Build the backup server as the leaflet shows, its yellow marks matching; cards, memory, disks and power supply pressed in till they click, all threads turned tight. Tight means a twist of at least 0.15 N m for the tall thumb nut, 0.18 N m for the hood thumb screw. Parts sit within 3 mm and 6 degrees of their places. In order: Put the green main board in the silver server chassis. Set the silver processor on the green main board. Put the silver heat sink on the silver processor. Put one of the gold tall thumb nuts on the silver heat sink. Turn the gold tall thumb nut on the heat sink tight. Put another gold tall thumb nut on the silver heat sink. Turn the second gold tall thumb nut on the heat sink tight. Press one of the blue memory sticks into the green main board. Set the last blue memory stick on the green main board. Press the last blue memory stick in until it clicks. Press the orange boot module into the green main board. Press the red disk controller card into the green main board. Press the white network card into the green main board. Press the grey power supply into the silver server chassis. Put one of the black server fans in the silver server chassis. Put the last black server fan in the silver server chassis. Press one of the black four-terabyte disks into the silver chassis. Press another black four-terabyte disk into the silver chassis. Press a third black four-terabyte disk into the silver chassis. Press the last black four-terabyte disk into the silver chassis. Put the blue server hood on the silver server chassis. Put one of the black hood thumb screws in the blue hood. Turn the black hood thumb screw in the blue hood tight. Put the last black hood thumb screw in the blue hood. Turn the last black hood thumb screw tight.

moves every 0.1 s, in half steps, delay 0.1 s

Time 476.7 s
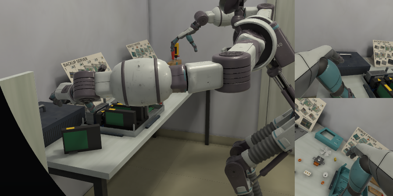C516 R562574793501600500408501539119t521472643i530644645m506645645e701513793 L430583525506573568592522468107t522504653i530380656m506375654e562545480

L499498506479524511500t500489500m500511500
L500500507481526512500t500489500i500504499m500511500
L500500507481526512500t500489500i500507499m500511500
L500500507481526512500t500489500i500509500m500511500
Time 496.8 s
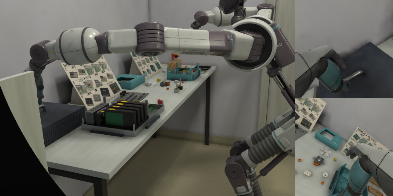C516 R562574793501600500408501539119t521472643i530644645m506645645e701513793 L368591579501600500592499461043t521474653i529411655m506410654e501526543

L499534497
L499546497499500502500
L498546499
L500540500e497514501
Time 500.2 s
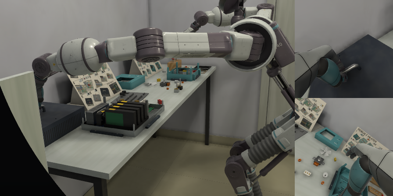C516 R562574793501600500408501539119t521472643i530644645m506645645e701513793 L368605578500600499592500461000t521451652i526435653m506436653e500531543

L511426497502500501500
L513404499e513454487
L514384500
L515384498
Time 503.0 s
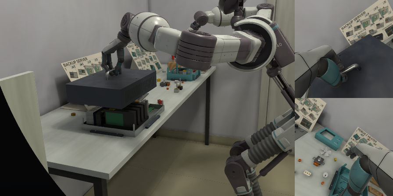C516 R562574793501600500408501539119t521472643i530644645m506645645e701513793 L460569608499600499592500461000t520451652i526434654m506435653e538530495

L537506523
L517514511
L505508503
L502496501
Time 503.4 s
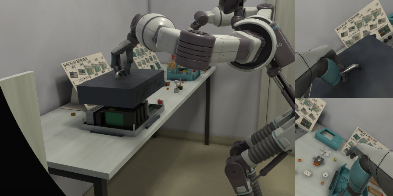C516 R562574793501600500408501539119t521472643i530644645m506645645e701513793 L469572613500600499592500461000t520451652i526434654m506435653e537530496

hold
hold
hold
hold
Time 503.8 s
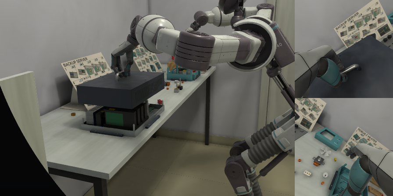C516 R562574793501600500408501539119t521472643i530644645m506645645e701513793 L469573613500600499592499461000t520451652i526434654m506435653e537530496

hold
L504488500
L504486500
hold
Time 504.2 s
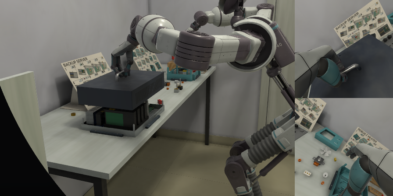C516 R562574793501600500408501539119t521472643i530644645m506645645e701513793 L469573613500600499592499461000t520451652i526434654m506435653e537530496

hold
hold
L502502501502498501500
L503516502503496502500
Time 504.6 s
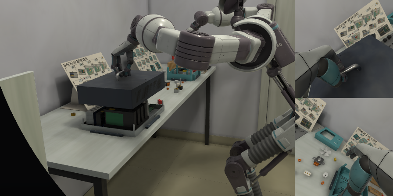C516 R562574793501600500408501539119t521472643i530644645m506645645e701513793 L469573613500600499592499461000t520451652i526434654m506435653e537530496

L504532500
L503538499
L503542499
L502542501e502508497
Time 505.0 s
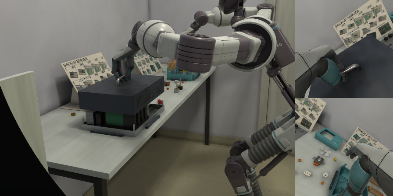C516 R562574793501600500408501539119t521472643i530644645m506645645e701513793 L469580613500600501593501463000t520451652i526434654m506435653e537532495

L502536501e501504498
L502524501e501502498
L504508500e501502498
Le501502498
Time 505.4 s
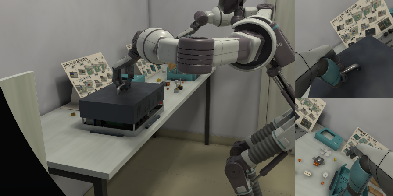C516 R562574793501600500408501539119t521472643i530644645m506645645e701513793 L469590613500600500593500463000t520451652i526434654m506435653e537534495

hold
hold
L502490501
L502494501
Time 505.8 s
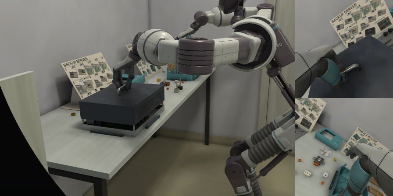C516 R562574793501600500408501539119t521472643i530644645m506645645e701513793 L469591613499600501593501463000t520451652i526434654m506435653e537535495

L502500501
L503502499
L501500498500500500500
L501498498
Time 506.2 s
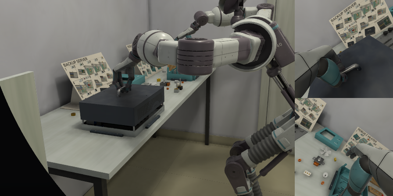C516 R562574793501600500408501539119t521472643i530644645m506645645e701513793 L469593614500600501593501463000t520451652i526434654m506435653e537535495

L502500501
L503500502
L502500501
L502500501
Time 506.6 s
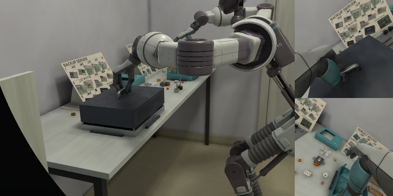C516 R562574793501600500408501539119t521472643i530644645m506645645e701513793 L469595613500600501593500463000t520451652i526434654m506435653e537536495

L503502499
L503500499
L502500501
L502498501
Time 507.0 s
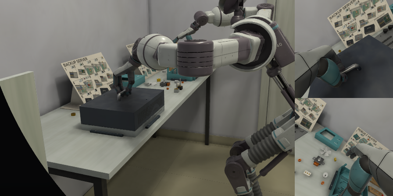C516 R562574793501600500408501539119t521472643i530644645m506645645e701513793 L469597613500600501593500463000t520451652i526434654m506435653e537536495

L502498501
hold
L502490501
hold
hold
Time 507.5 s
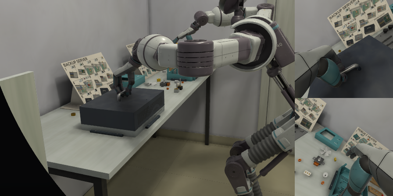C516 R562574793501600500408501539119t521472643i530644645m506645645e701513793 L469598613500600501593500463000t520450651i526434654m506436653e537536495

hold
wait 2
L502500501t503480493i503515494m500505498
Lt501495499i501503499m500501500
L503498499t500501500i499499500m500499500
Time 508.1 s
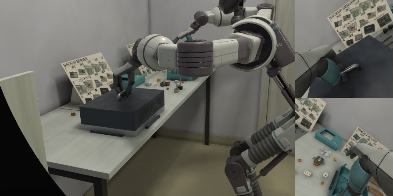C516 R562574793501600500408501539119t521472643i530644645m506645645e701513793 L469598614500600501593501463000t520451652i526434654m506436652e537536495

Li499499500
Lt500501499i499500499m500499499
Lt500501500i500500499m500499500
Lt500504500i499497500m500496500
Lt501510500i500491500m500489500
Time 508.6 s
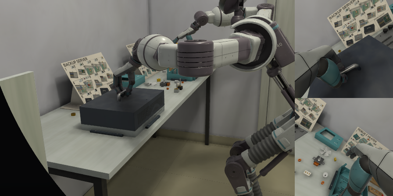C516 R562574793501600500408501539119t521472643i530644645m506645645e701513793 L469598614500600501593501463000t520453652i526432654m506434653e537536495

Lt501512501i502486500m500483500
Lt501513501i503486500m500483501
Lt501509501i503490501m500490501
Li502496501m500497501
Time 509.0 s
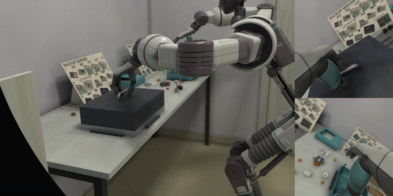C516 R562574793501600500408501539119t521472643i530644645m506645645e701513793 L469597614500600501593501463026t521464652i527419654m506418653e537536495

hold
Li501500500
L500496500
L500486500
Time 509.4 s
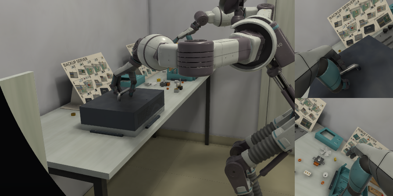C516 R562574793501600500408501539119t521472643i530644645m506645645e701513793 L469597613500600501593501463035t521470653i530414655m506414654e537536495

L500476500
L500466500
L500462500
L500464500
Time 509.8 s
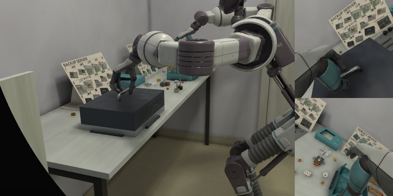C516 R562574793501600500408501539119t521472643i530644645m506645645e701513793 L469592614500600501593501463035t521470653i530414654m506414654e537536495

L500474500
L500488500
hold
hold
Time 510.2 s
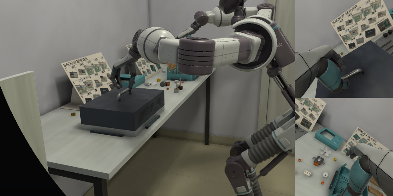C516 R562574793501600500408501539119t521472643i530644645m506645645e701513793 L469588613500600501593501463035t521470653i530414654m506414654e537535495

hold
hold
L498500499
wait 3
Li500499500
Lt500507502i499491502m500507496
Lt500521503i497477503m501521480
Lt500533501i493464500m502531456
